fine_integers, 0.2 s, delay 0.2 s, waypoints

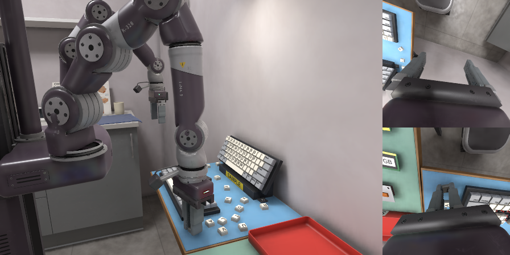R 284 -363 16, 0 0 -100, -20 98 0, 17. L 382 177 177, 0 0 -100, 0 100 0, 94. Base. Camera 67 -816 369, 42 88 -22, 90 -44 -2
28367,-36251,1622,3088,-31220,-57,1705,38206,17738,17740,-2,-31395,-21,9400,0,0,0

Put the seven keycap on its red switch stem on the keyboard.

28377,-36198,2024,3089,-31241,-111,1224,38218,17691,17734,-2,-31405,-10,9400,-27,11,1
